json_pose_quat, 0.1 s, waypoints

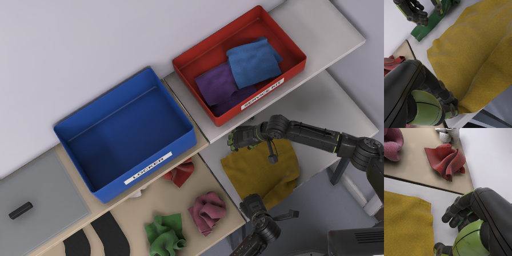R 594 -47 84, 11 -1 -99, 53 85 5, 32, tips 15 23 124, 21 70 125, 4 70 125, -12 70 121, -28 72 109. L 392 40 50, 5 -1 -100, -98 22 -5, 0, tips 14 -38 126, 20 -50 125, 4 -51 126, -13 -47 122, -28 -49 110. Base. Camera 50 321 1932, 36 -13 -92, -55 -83 -10
{"right": {"position": [0.594, -0.047, 0.084], "rotation": [0.052, 0.278, 0.959, 0.011], "gripper": 0.032, "thumb": [0.015, 0.023, 0.124], "index": [0.021, 0.070, 0.125], "middle": [0.004, 0.070, 0.125], "ring": [-0.012, 0.070, 0.121], "little": [-0.028, 0.072, 0.109]}, "left": {"position": [0.392, 0.040, 0.050], "rotation": [0.015, -0.626, 0.780, -0.018], "gripper": 0.000, "thumb": [0.014, -0.038, 0.126], "index": [0.020, -0.050, 0.125], "middle": [0.004, -0.051, 0.126], "ring": [-0.013, -0.047, 0.122], "little": [-0.028, -0.049, 0.110]}, "base": [0.000, 0.000, 0.000]}

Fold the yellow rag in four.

{"right": {"position": [0.606, 0.002, 0.062], "rotation": [0.047, 0.246, 0.968, 0.007], "middle": [0.004, 0.071, 0.125]}, "left": {"rotation": [0.016, -0.628, 0.778, -0.019], "thumb": [0.018, -0.074, 0.109], "index": [0.019, -0.032, 0.117], "middle": [0.005, -0.041, 0.121], "ring": [-0.013, -0.048, 0.122], "little": [-0.028, -0.050, 0.109]}}
